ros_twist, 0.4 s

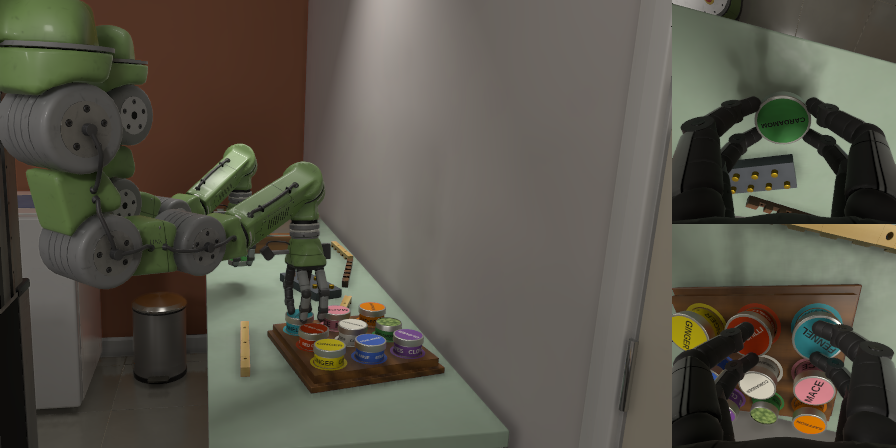R 452 126 83, 3 -13 -99, -20 97 -14, 57, tips 19 -37 147, 18 36 146, -18 36 146, -18 -37 147. L 335 545 79, 0 0 -100, -22 98 1, 43, tips 19 28 147, 18 -31 146, -18 -31 146, -18 29 146. Base. Camera 274 -1037 515, 19 96 -21, 98 -19 4

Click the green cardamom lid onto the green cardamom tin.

right_twist: {linear: {x: -0.002, y: 0.001, z: -0.034}, angular: {x: 0.00, y: 0.00, z: 0.00}}
right_gripper: {position: 0.060}
right_thumb: {thumb_x: 0.000, thumb_y: 0.000, thumb_z: 0.000}
right_index: {index_x: 0.000, index_y: 0.003, index_z: 0.001}
right_middle: {middle_x: 0.000, middle_y: 0.004, middle_z: 0.000}
right_ring: {ring_x: 0.000, ring_y: 0.000, ring_z: 0.000}
left_twist: {linear: {x: 0.126, y: -0.198, z: 0.013}, angular: {x: 0.00, y: 0.00, z: 0.00}}
left_gripper: {position: 0.028}
left_thumb: {thumb_x: 0.000, thumb_y: 0.000, thumb_z: 0.000}
left_index: {index_x: 0.000, index_y: 0.000, index_z: 0.000}
left_middle: {middle_x: 0.000, middle_y: 0.000, middle_z: 0.000}
left_ring: {ring_x: 0.000, ring_y: 0.000, ring_z: 0.000}
cmd_vel: {linear: {x: 0.000, y: 0.000}, angular: {z: 0.000}}
